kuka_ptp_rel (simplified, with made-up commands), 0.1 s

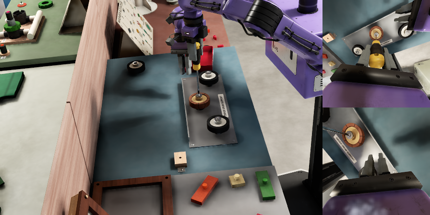R joints 125 76 52 124 84 75 -30, 432 -236 105, 10 33 -94, 79 -60 -13, 16. L joints 131 -5 70 79 107 96 -3, 417 -114 242, 0 0 -100, -72 -69 0, 35. Torso joints 694. Base. Camera 819 1413 1123, -13 -81 -57, -97 23 -10

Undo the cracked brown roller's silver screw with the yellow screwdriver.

R: PTP_REL {A1 -0.03, A2 -0.06, A3 0.01, A4 -0.03, A5 0.02, A6 -0.03, A7 0.02}
L: PTP_REL {A1 -0.67, A2 0.20, A3 0.70, A4 -0.22, A5 -1.21, A6 0.74, A7 -12.05}
L: GRIP(24.9)
